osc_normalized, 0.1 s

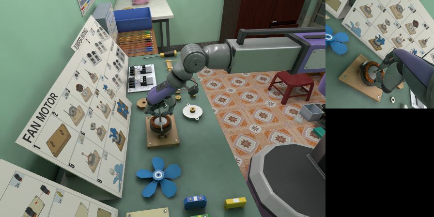R 813 27 74, 0 -1 -100, 100 1 0, 0, tips 18 33 104, 19 59 104, 7 33 71, -8 29 65, -18 30 57. Base. Camera 816 528 538, -2 -76 -65, -99 9 -7

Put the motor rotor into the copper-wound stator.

[0.000, 0.000, 0.000, 0.000, 0.000, 0.000, 0.76, 0.000, -0.011, 0.002, 0.001, 0.013, 0.001, 0.000, 0.000, 0.011, -0.001, 0.006, 0.020, 0.001, 0.000, 0.020, 0.000, 0.000, 0.000]
